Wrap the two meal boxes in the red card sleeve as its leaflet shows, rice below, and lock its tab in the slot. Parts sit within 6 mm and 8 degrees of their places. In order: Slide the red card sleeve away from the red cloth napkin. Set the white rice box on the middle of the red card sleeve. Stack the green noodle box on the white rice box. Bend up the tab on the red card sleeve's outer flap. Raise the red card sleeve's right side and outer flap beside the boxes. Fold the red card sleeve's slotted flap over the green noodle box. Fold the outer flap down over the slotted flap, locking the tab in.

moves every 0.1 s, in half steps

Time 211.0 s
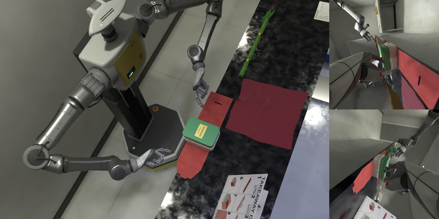C562 R447834348586542470532500595000t527585602i531618631m505544571r489541563e318773344 L505834435565548441565505576000t527415602i531381631m505456570r489460564e519782559

R478570511487512469500 L488454429508516516500
R486574517487514469500 L481464424507510515500
R494580518488514471500 L476478424505500512500
R502586514489512475500 L467486423503490510500
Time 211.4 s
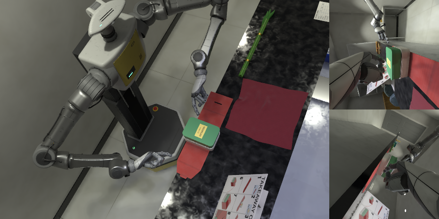C562 R443847349589521460541501591000t527585602i531618631m505544571r489541563e308809360 L501827420555557439570507571000t527415602i531381631m505456570r489460564e524772541

R511576507494508484500 L462494423503482510500e509486380
R520558496 L457500421502478509500e501496374
R528534487500500500500 L456504422501478507500e493506376
R534510485 L456506422501478507500
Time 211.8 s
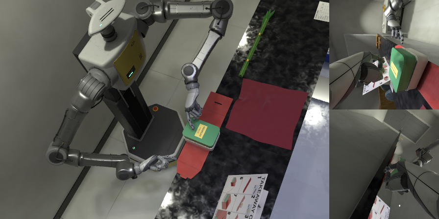C562 R448862348589510455545500589000t527585602i531618631m505544571r489541563e313825366 L492827400558564449558511581000t527415602i531381631m505456570r489460564e525770515

R525486490 L457502424501476507500
R509474498 L456502425502476506500
R500466503 L454506426501476507500e459514386
R496468501 L455514428498476507500e454524395
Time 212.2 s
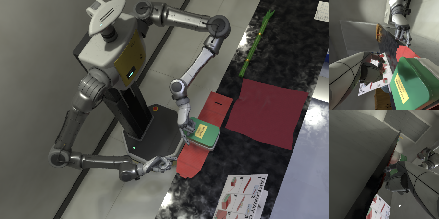C562 R452859346589510455545500589000t527585602i531618631m505544571r489541563e315824363 L483829383562568462543512590000t527415602i531381631m505456570r489460564e518772490

R505478481 L461530434495474504500e449546405
R517492457 L465550443491474502500e446572420
R525498440i499499501 L470566455487474500500e444584432
R523500431i499500500 L476576468486474499500
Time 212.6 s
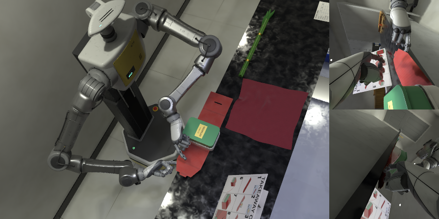C562 R454856338589510456545500589000t527585602i531618631m505544571r489541563e319820358 L476839370567569471524517596000t527415602i531381631m505456570r489460564e507785472

R513498434 L477582475485476497500
R501498445i500501500e524474467 L476580481483478496500e436590464
R495496465 L481566490489484496500e451564476
R495498488 L492550499
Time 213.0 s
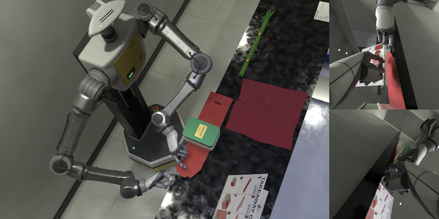C562 R456856325589510456545500590000t527585602i531619631m505544571r489541563e324816351 L472855365572565476509525596000t527415602i531381631m505456570r489460564e495802464

R497500500 L499536506
R498498501 L502524506
R499496498 L501516504
L500512503i501502501
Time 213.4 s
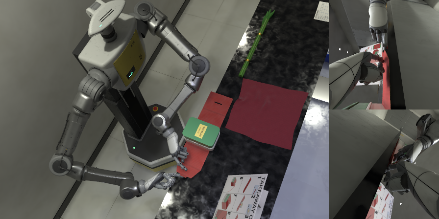C562 R455857324589510455545500589000t527585602i532619631m505544571r489541563e324815351 L472861365572564475509527596000t527415602i530379630m505456570r489460564e493806465

R497496500i499499500 Li502504501
L501506502502500499500i503504502
R500492503i498498500 Li503505502
R502488506i497499500 Li504505502
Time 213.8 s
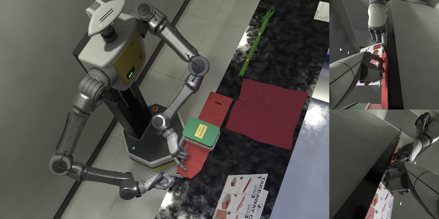C562 R455856324589510455545500589000t527585602i533618631m505544571r489541563e324815351 L471862365572564474510528596000t527415602i529380631m505456570r489460564e493807465

R503488510
R504492515i498500500 Li503504501
R504498515 Li503504501
R503500513i499501500
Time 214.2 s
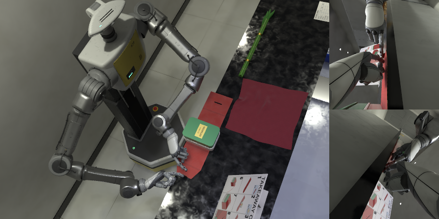C562 R456855326589510455545500589000t527585602i530615632m505544571r489541563e324815351 L472862365572564475509527596000t527415602i531381631m505456570r489460563e493807465

R503506513
R503510510i500502500
R501508507i502503499 Li503505502
Ri502504499
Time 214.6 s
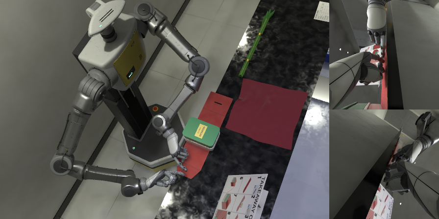C562 R457857327589510455545500589000t527585602i529616632m505544571r489541563e324817352 L472862365573564475509527596000t527415602i531381631m505456570r489460564e493807465

Ri503505499
hold
Ri503503499
Ri503501499
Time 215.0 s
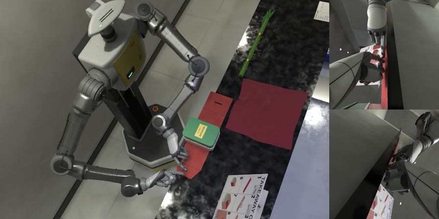C562 R457857327589510455545500589000t527585602i530619632m505544571r489541563e324817352 L472862365573564475509527596000t527415602i531381631m505456570r489460563e493807465

L501500504
R500490503i503502498 L501478504
R497478500i504504498 L499448506i502505501e515464496
R487470506i502503498 L503414516506514498500i499501500e539430506
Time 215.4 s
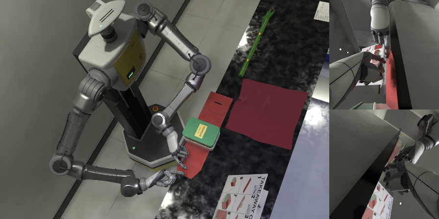C562 R457854327589511455545500589000t527585602i533621630m505544571r489541563e324816352 L472855365572564474511526596000t527415602i534386632m505456570r489460564e495804465

R474470516i500501500 L506392529512532495500i498497499e564402530
R468480527i498498501 L515392550514544491500i498496499e579386557
R460492533i498497501 L525402568514550488500e582382583
R457500536 L542428588510550487500e579400611
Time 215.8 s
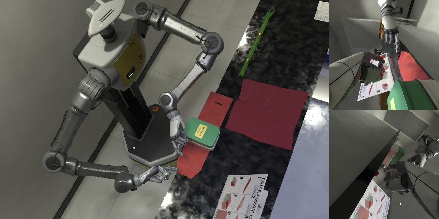C562 R450852331589511455545500589000t527585602i532620631m505544571r489541563e316813355 L475836374567563460539516591000t527415602i532382631m505456570r489460563e511781477

R459500535 L556452604504550486500e574432642
R461504535 L562474615498546486500e563468666
R465508539 L563486622496540485500e547490672
R479518541 L557504624494532484500
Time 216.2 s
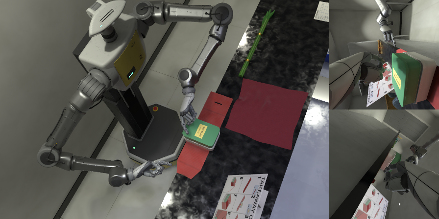C562 R441853340589511455545500589000t527585602i531618631m505544571r489541563e308812361 L488828399556554437570510570000t527415602i531382631m505456570r489460563e524772511

R499524540 L550512625493524482500
R515532537 L540530626490514482500
R526532531 L533542624487506482500e471576659
R525528524 L526550622486500480500e453584653
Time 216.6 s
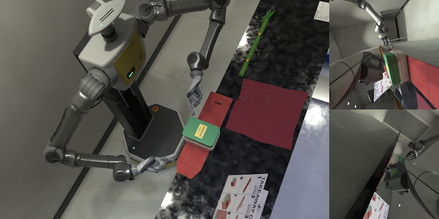C562 R444859346589510455545500589000t527585602i531618631m505544571r489541563e310820365 L495832422555543428577506563000t527415602i531382631m505456570r489460563e523783547

R518520519 L523554621485496479500e432592653
R509512514 L521554615483494480500e414592647
L520556608485492482500e409576628
L524570600486488480500
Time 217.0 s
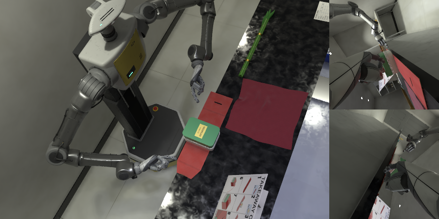C562 R447862349589510455545500589000t527585602i531618631m505544571r489541563e312824366 L501844449565524427574502567000t527415602i531382631m505456570r489460563e506800578

L529590588485480479500
L528592571483478480500
L521580550486480483500
L513554531491484489500
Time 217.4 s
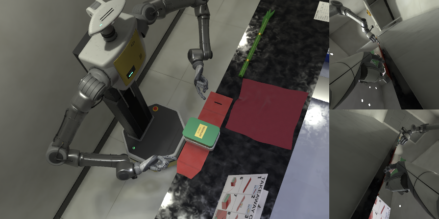C562 R447863349589511455545500589000t527585602i531618631m505544571r489541563e312824366 L507861462576507436564501576000t527415602i531382631m505456570r489460563e496810586

hold
L498504507
L498500501
hold
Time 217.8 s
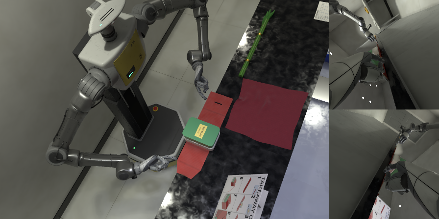C562 R447862349589510455545500589000t527585602i531618631m505544571r489541563e312824366 L508863463578505437563501578000t527415602i531382631m505456570r489460563e494813586

L507498496
L525496490
L528490487
L515480493
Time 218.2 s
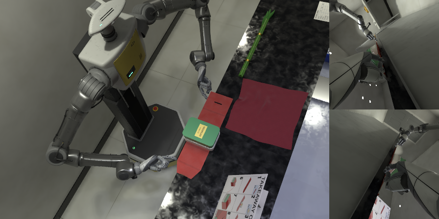C562 R447863349589511455545500589000t527585602i531618631m505544571r489541563e312824366 L512862461578505437563501578000t527415602i531382631m505456570r489460563e496812585

L506458495500502503500
R497498503 L507428489502504509500
L506412479502508514500
L499410464498514517500
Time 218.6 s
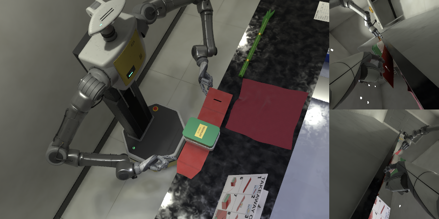C562 R447862349589510455545500589000t527585602i531618631m505544571r489541563e312824366 L513846457574512434566505575000t527415602i532382631m505456570r489460563e499803586

L492414452497518518500
L489416446496518517500
R507498496 L484424438497520518500i499499500
R522496489 L478438427498522520500
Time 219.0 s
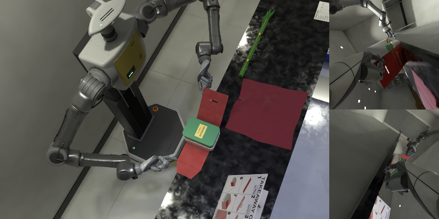C562 R448862348589510455545500589000t527585602i531618631m505544571r489541563e313824366 L510830444562520424575516565000t527415602i531381631m505456570r489460563e508792579

R525490487 L475452420501522520500
R516480492 L472460417503522519500
R508462488501494502500 L469468419505520519500
R508442475503482500500 L463478421510518518500
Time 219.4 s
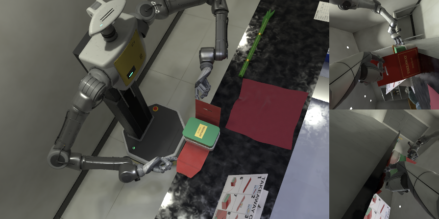C562 R452857345590511458542500591000t527585602i531619631m505544571r489541563e316822361 L504823425546530416581526553000t527415602i531381631m505456570r489460563e519783561

R517428467507474502500 L461492425513512515500
R527422470512470505500i500499501 L461502428514506514500
R533428483514474507500e561396423 L455512443514502514500
R533442502514480507500i499500501 L465518464516494513500i501499499e475640479
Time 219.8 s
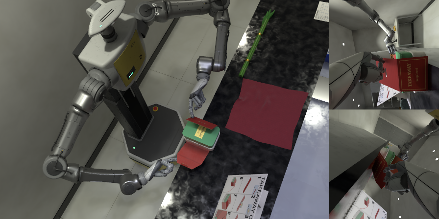C562 R459842340596518478524492597000t527585602i531618631m505544571r489541563e326799343 L495826410538544419580528553000t527415602i530381631m505456570r489460563e522789545

R530452514511482507500 L476520481515488511500e462644482
R531452521509482508500 L483524486515482511500i501500499e461620475
R540450526513480513500i500502499 L475536489515484511500
R544452528514480514500 L482542491511484509500
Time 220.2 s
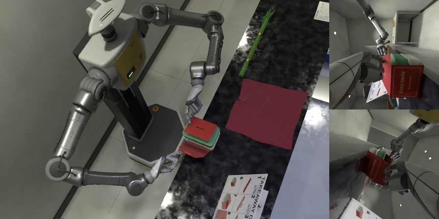C562 R467832345596526494511485598000t527585602i531619631m505544571r489541563e336788335 L491833407543555429571528565000t527415602i531382630m505456570r489460563e514816541

R539458525512482511500i500500499 L489534496505488506500i500501501
R525470521506488508500i500499500 L494520502503494503500
R509484514503494503500 L494508505i500501501
R499492508
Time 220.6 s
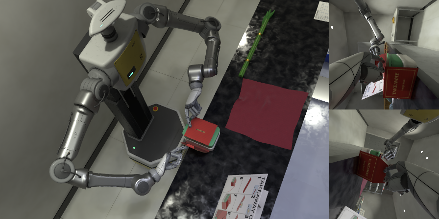C562 R472828348595531502505481598000t527585602i531618631m505544571r489541563e343784332 L490837407544558431568529568000t527415602i531382631m505456570r489460563e509824539

hold
Li501499500
L500498503
hold
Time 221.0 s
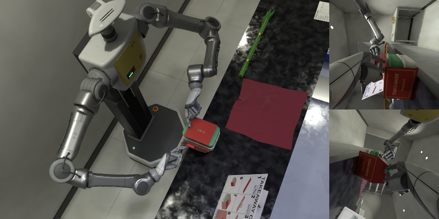C562 R471828348595531502504480598000t527585602i531618631m505544571r489541563e343784332 L490837407545558432568528568000t527415602i531381631m505456570r489460563e509824539

R500498503 Li500499499
Li500499499
L498498504
Li500501500
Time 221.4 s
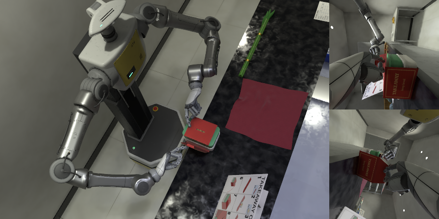C562 R472828348595531502504480598000t527585602i531618631m505544571r489541563e344784332 L490837407545558431568528568000t527415602i531380630m505456570r489460563e509824539

L498498504i500501500
hold
hold
R508496516504498505500 L499500506i500501501
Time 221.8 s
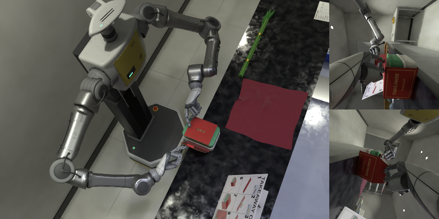C562 R472828348595531502504480598000t527585602i531618631m505544571r489541563e344784332 L490837407545558431568528568000t527415602i531381630m505456570r489460563e509824539

R520494533508498509500 L501500507
R528492547510498512500 L502500506503502495500
R534492553513500515500 L503502503505506491500
R532496554516502516500 L501502502505506493500
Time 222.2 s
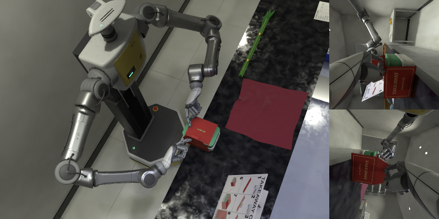C562 R478827358591540506506472596000t527585602i531618631m505544571r489541563e349785331 L491837407545557432570524567000t527415602i531381631m505456570r489460563e510822539

R526504554519506513500 L501500502503504497500
R516514547522514510500 Li501501500
R509522542523520509500 L498500501
R501526536525522505500 Li502501500
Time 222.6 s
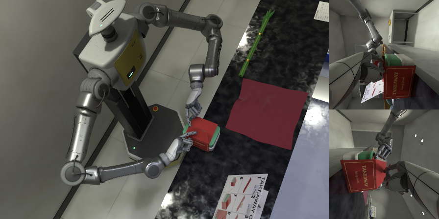C562 R482832367588546503519457588000t527585602i531618631m505544571r489541563e351794332 L491837407545558431571523566000t527415602i530381631m505456570r489460563e512820539

R497524528525524502500
R494524524524524501500
R493524519523522499500i501501500
R496518511510514499500 L498498504498498501500
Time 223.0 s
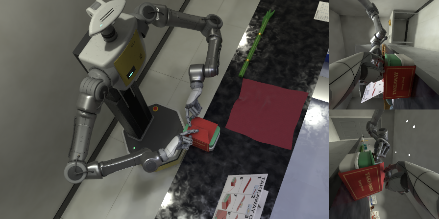C562 R481837371588547498532443575000t527585602i531619631m505544571r489541563e345813340 L491837407544558431571524566000t527415602i531381631m505456570r489460563e512820539

R499512506494504499500 L497496505497496503500
R503504500486496499500i501500500 L497496505497494505500e491514502
R502498496484494500500i501500499 L498496504497494505500
R500496497488494502500 L498496504497496503500
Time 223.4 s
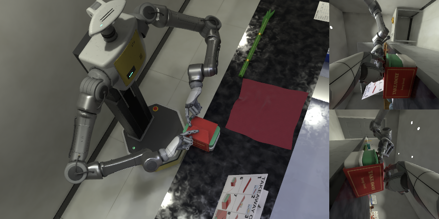C562 R482838371588547496531449580000t527585602i531620631m505544571r489541563e345813339 L491837408545558432568528568000t527415602i532382631m505456570r489460563e510823540

Ri500499500
Ri500498501 Li499500500
hold
hold
